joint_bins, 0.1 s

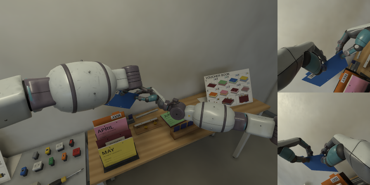R joints 57 57 -56 102 -103 -16 -113, 779 -183 377, 33 94 7, 90 -34 27, 0, tips 21 50 152, 34 67 154, 8 66 154. L joints 125 17 -108 99 45 -69 61, 791 -107 434, 45 29 -84, -82 50 -27, 0, tips 21 -47 153, 33 -68 153, 8 -64 154. Torso joints 533. Base. Camera 187 51 822, 77 -32 -55, -45 -89 -10

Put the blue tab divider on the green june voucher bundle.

128 128 128 128 127 128 128 0 128 128 128 128 128 128 128 128 128 128 128 128 128 127 128 128 0 128 128 128 128 128 128 128 128 128 128 128 128 128
